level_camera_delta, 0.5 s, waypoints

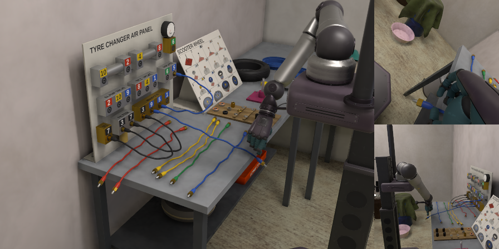R 279 797 1368, -7 100 3, -42 0 -91, 11, tips 18 29 106, 18 66 108, 7 44 74, -10 40 66, -21 39 60. Base. Camera 1616, 0 45 89, 100 -1 0

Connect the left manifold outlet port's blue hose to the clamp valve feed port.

R497544498499501499501t500499500i500500500m500500499r500500500l500500500
